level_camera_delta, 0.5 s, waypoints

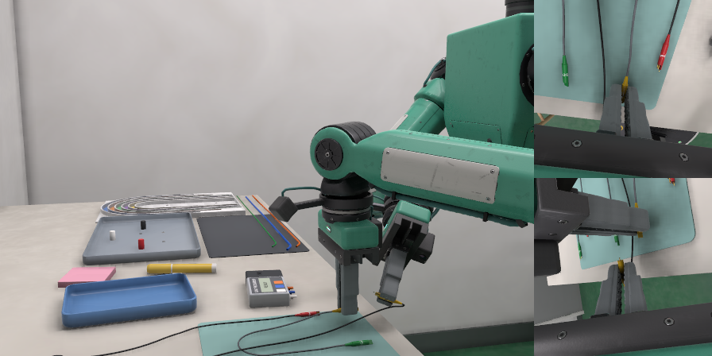R 161 263 690, -34 59 -73, -13 74 66, 5. L 106 277 690, 3 100 2, -19 -2 98, 5. Camera 306, 0 15 99, 100 1 0

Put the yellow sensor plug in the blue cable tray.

R501501500500500500496 L502516502491497499495
